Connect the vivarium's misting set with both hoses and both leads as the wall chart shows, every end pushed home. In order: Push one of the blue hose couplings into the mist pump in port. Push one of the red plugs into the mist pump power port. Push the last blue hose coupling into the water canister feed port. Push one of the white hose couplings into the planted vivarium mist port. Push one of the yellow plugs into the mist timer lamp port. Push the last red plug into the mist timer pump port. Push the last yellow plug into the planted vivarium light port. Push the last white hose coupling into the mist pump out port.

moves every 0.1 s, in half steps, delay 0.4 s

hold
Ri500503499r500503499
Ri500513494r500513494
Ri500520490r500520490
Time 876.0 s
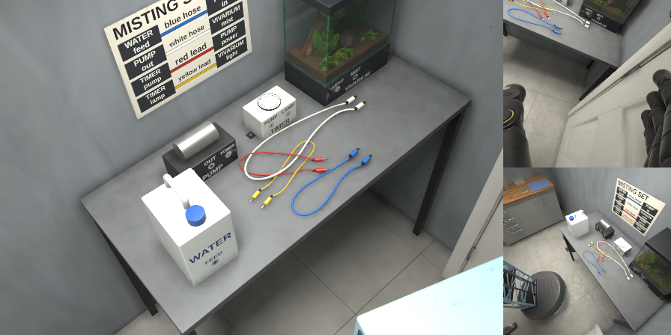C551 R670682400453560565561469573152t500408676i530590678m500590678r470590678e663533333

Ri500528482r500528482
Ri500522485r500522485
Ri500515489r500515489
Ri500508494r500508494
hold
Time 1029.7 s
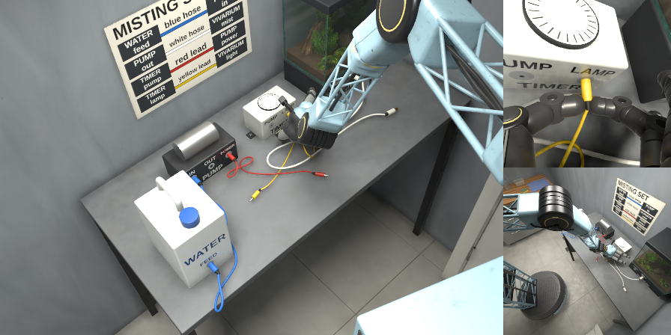C551 R513774507483562576579463548003t500486657i530595676m500512658r470596676e562625422

R502498498
Rt500514491m500478486r500499500
R500500498t500509494i500507496m500485490r500507496
R498502500t500498498i500517491m500500497r500520488
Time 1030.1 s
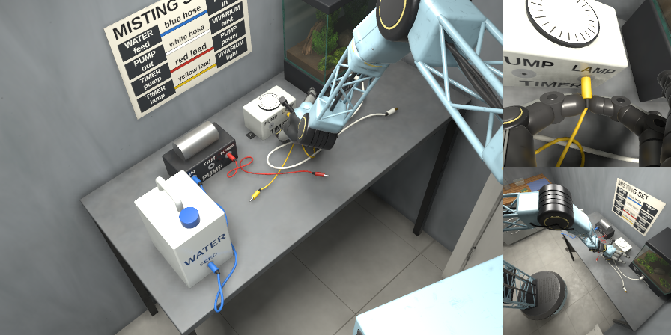C551 R513773506483562576579463548002t500486658i530595676m500511659r470596676e563624422

Rt500491500i500523487m500510500r500522486
Rt500489502i500520487m500512501r500519487
R500496498t500490501i500514489m500512502r500513490
R501488496t500495500i500509493m500506501
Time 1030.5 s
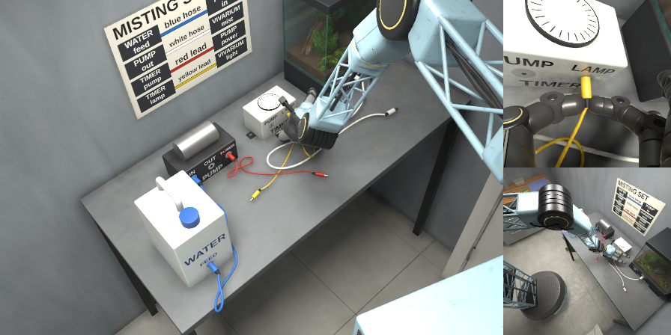C551 R513773506483562576579463548002t500486658i530596676m500511660r470596676e563624422

R503474482t500499499m500501500r500505496
R503464462498498500500m500499500
R483462436496490501500
R458466416494482501500t500500501
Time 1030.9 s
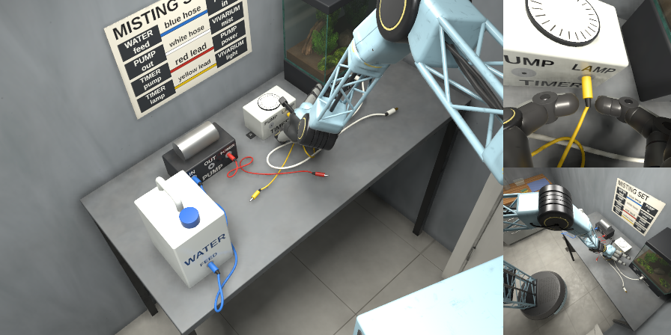C551 R513773506483562576579463548021t500477658i530620661m500521660r470620661e563625422

R437478408491478503500
R425488406489478502500i500502498
R423498408490478500500
R422504409490476500500
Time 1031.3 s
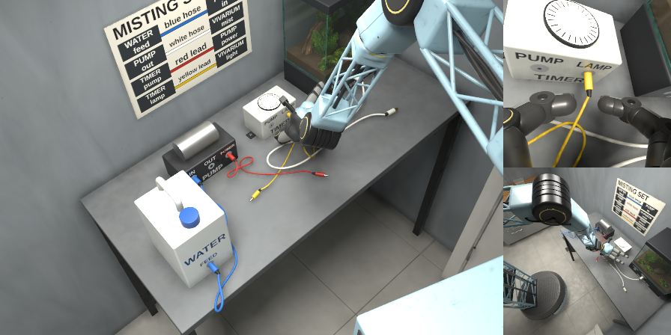C551 R512766498480563575578463551024t500476657i530623658m500522660r470625657e564616422

R426516410490478500500
R433526415490480500500
R452538437494486501500
R474546465
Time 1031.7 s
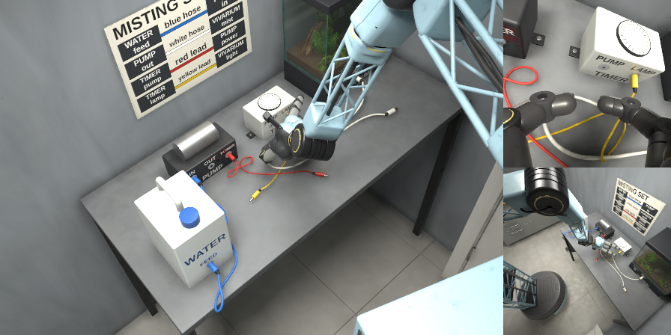C551 R497763477469568567569468565024t500475658i530623659m500522660r470625657e561608420

R490550486
R499542494
R513528482
R527512470
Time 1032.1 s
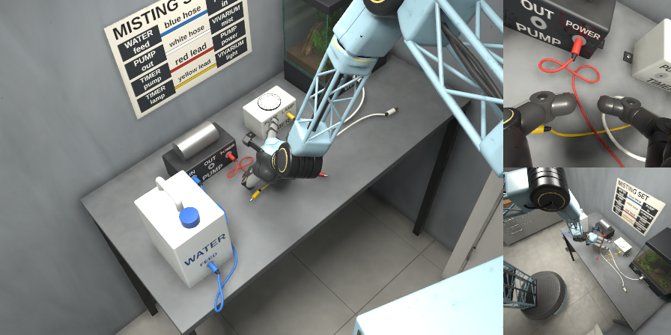C551 R483770459460571557559472576024t500475658i530623659m500522660r470625657e554614419

R535504461
R536502457
R536502457
R533496459
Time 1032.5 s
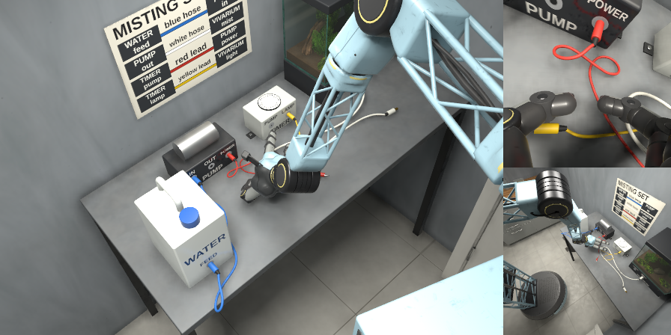C551 R484778456460571557559472576024t500475658i530623659m500522660r470625657e555620420

R523478472500498500500
R510462488498492500500
R506466499496474501500
R508480501493456503500
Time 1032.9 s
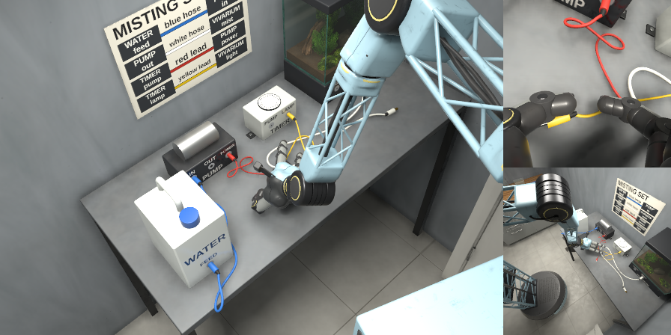C551 R491778448460571557559472576024t500475658i530623659m500522660r470625657e558620421

R510490502493450503500
R508492503493448503500
R506494501492450501500
R510494502492454501500
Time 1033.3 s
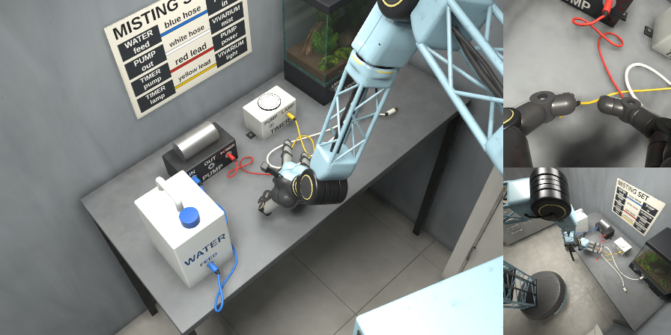C551 R494772444455572553552473581024t500475658i530623659m500522660r470625657e564613422

R510494502494460501500
R510496502494468501500
R506498501494472501500
R504500503496474499500
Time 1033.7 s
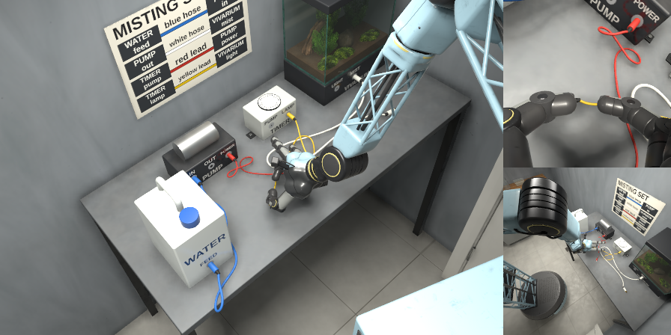C551 R495770443439573530519477595024t500475658i530623659m500522660r470625657e583613424

R507498505498476500500
R507496505496472499500e615628455
R507494505496468499500e582616457
R506494503494466499500e540586470
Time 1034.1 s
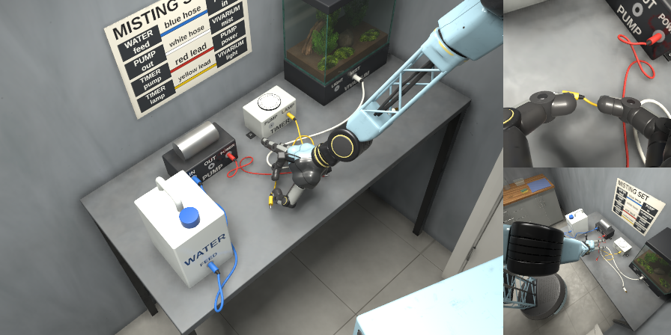C551 R496769443434575509492482598024t500475658i530623659m500522660r470625657e615628422

R504496501494460499500
R504494501494452497500
R506494501495448495500
R504492501493446495500
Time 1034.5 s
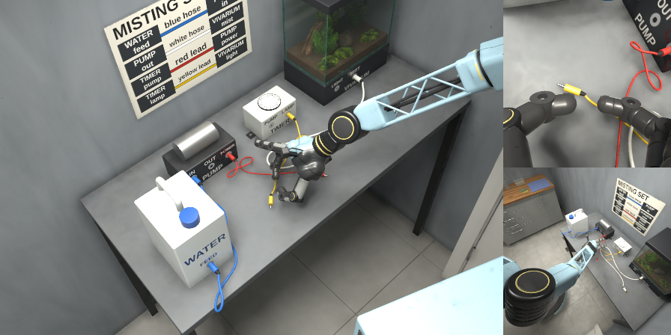C551 R498768444434575495474483595024t500475658i530623659m500522660r470625657e630646415

R502494498493450495500
R504494501495456495500
R502496500499472496500
hold
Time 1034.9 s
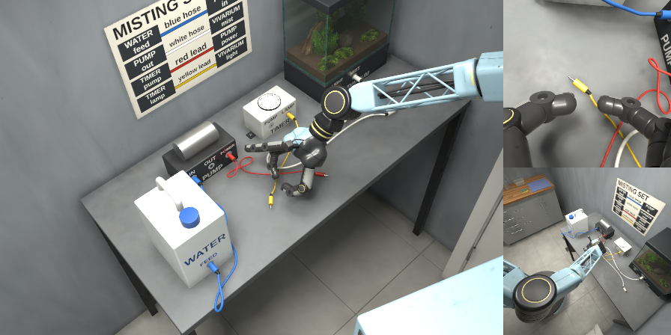C551 R499767443442576471443487581024t500475658i530623659m500522660r470625657e628658414

R500500500500498498500
hold
hold
R509496516e500504500
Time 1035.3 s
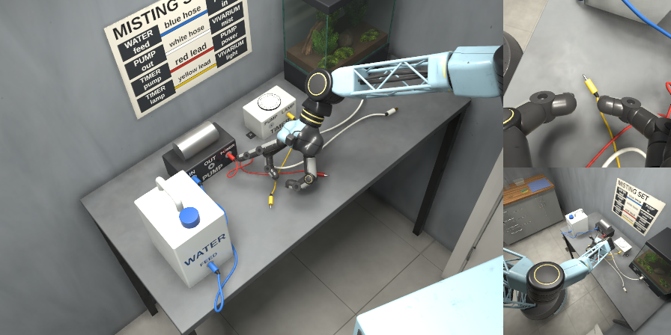C551 R500766443456576452420491560024t500475658i530623659m500522660r470625657e615659417

R526490535500498500500e502500500
R529486546500484500500e475500506
R523486545500468498500e439500514
R513492533498454498500e406504516
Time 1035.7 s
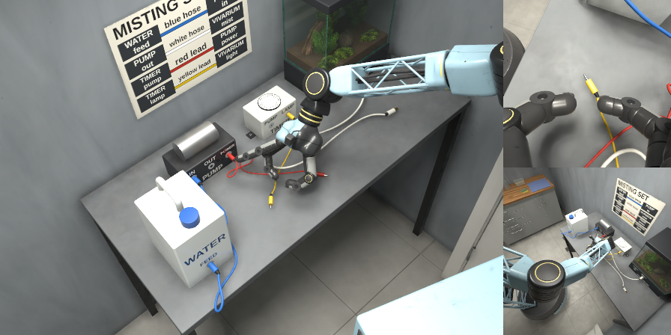C551 R501766443457576452420492559024t500475658i530623659m500522660r470625657e615659417

R506494523498446498500e390504514
R505496517500442498500
R504498515500440498500
R504498513500440498500
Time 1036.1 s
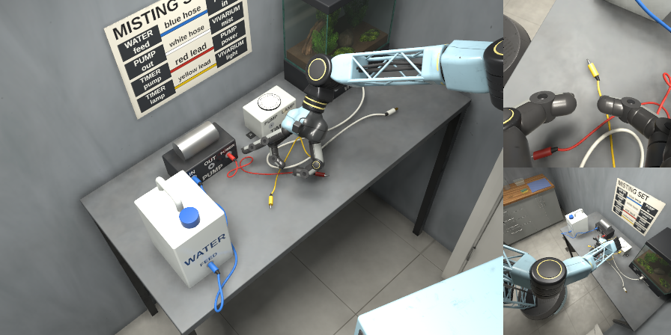C551 R507763452465577446412492546024t500475658i530623659m500522660r470625657e605659419

R504498513500442498500
R504498513501442496500
R504498511501440496500
R503500509501440496500
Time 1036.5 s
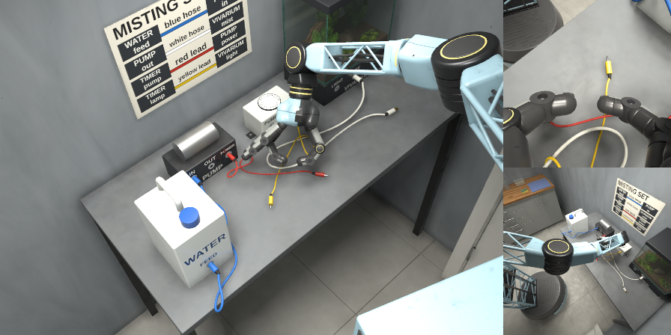C551 R509762456486576437401491511024t500475658i530623659m500522660r470625657e586660420

R504500511503440496500
R506502511502440498500e444500486
R507502509500440498500e461496489
R507506507500442498500e474488496
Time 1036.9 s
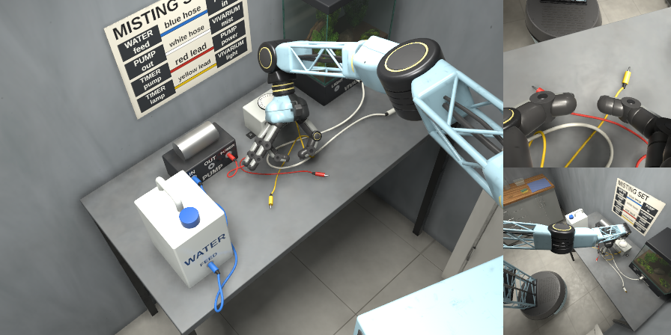C551 R511762459517576438407491463024t500475658i530623659m500522660r470625657e559660417

R508506510502442498500e489478504
R509512506502450498500
R512520502502464498500
R510516502500480498500
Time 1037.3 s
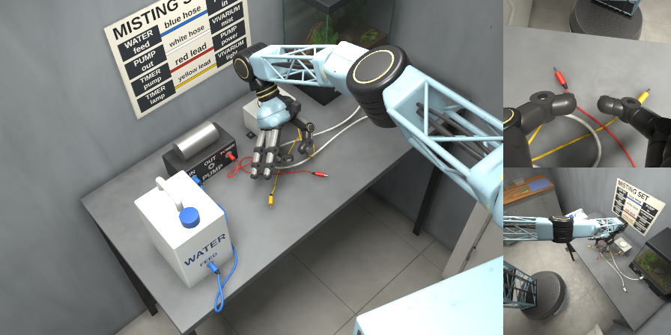C551 R513762461539576449428491431024t500475658i530623659m500522660r470625657e551660415

hold
R500500500
hold
hold
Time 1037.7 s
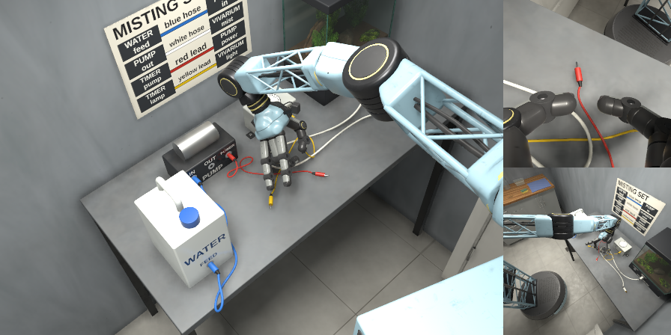C551 R515765463555577467456493410024t500475658i530623659m500522660r470625657e550656415

R511510494500498500500
R527524486500492500500
R542538481500488502500
R551544476500488502500
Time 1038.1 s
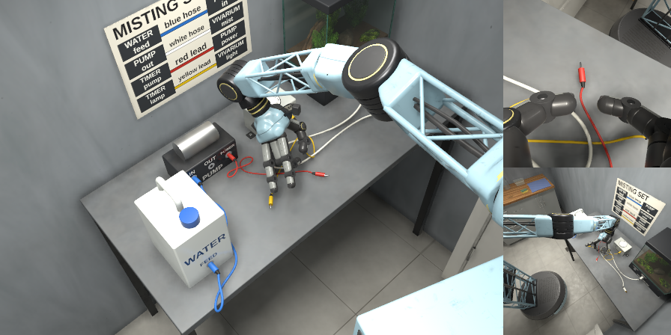C551 R516766463557576468459493409024t500475658i530623659m500522660r470625657e550657415

R542542479500490502500e545508510
R526534488500492500500e526514500
R513528494
R504524499
